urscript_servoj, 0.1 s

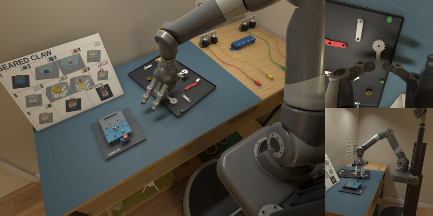R joints 25 30 47 110 -39 59 -91, 543 137 843, -2 7 -100, -32 94 7, 17, tips 0 -21 158, 30 124 157, 0 19 160, -30 124 157. Torso joints 627. Base. Camera 53 415 1474, 53 -27 -80, -50 -87 -4
servoj([0.4319, 0.5315, 0.8286, 1.9144, -0.6867, 1.0380, -1.5884])
rq_move(226)
set_thumb([0.000, -0.021, 0.158])
set_index([0.030, 0.124, 0.157])
set_middle([0.000, 0.019, 0.160])
set_ring([-0.030, 0.124, 0.157])
set_torso([0.627])
set_base([0.000, 0.000, 0.0000])

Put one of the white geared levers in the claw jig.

servoj([0.4263, 0.5411, 0.8210, 1.9219, -0.6909, 1.0200, -1.5757])
rq_move(227)
